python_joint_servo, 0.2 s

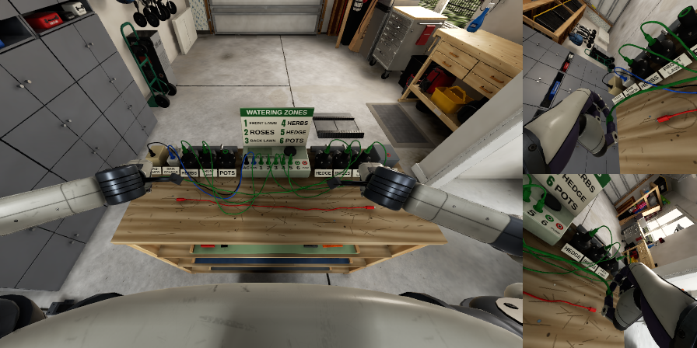R joints 35 69 -52 140 20 -98 69, 426 -327 1045, 5 -31 -95, 96 -24 13, 2, tips 18 36 107, 19 60 108, 6 45 63, -10 43 55, -22 43 50. L joints 62 78 -83 136 23 -87 76, 442 368 1042, 6 33 -94, -95 -26 -15, 2, tips 18 -35 106, 18 -59 108, 7 -45 62, -10 -44 55, -22 -42 50. Torso joints 815. Base. Head 0 53. Camera 124 0 1518, 60 0 -80, 0 -100 0
right.servo_j([0.606, 1.200, -0.916, 2.450, 0.348, -1.705, 1.203])
right.gripper.move(0.002)
right.move_thumb(0.018, 0.036, 0.107)
right.move_index(0.019, 0.060, 0.108)
right.move_middle(0.006, 0.045, 0.063)
right.move_ring(-0.010, 0.043, 0.055)
right.move_little(-0.022, 0.043, 0.050)
left.servo_j([1.084, 1.354, -1.448, 2.378, 0.394, -1.515, 1.334])
left.gripper.move(0.002)
left.move_thumb(0.018, -0.035, 0.106)
left.move_index(0.018, -0.059, 0.108)
left.move_middle(0.007, -0.045, 0.062)
left.move_ring(-0.010, -0.044, 0.055)
left.move_little(-0.022, -0.042, 0.050)
torso.move(0.815)
base.move(0.000, 0.000, 0.000)
head.move(-0.001, 0.926)

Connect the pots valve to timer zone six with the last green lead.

right.servo_j([0.647, 1.150, -0.830, 2.392, 0.452, -1.654, 1.261])
right.gripper.move(0.000)
right.move_thumb(0.020, 0.050, 0.098)
right.move_index(0.020, 0.046, 0.100)
left.servo_j([1.117, 1.312, -1.376, 2.342, 0.494, -1.476, 1.427])
left.gripper.move(0.000)
left.move_thumb(0.019, -0.048, 0.099)
left.move_index(0.021, -0.046, 0.100)
left.move_little(-0.022, -0.042, 0.051)
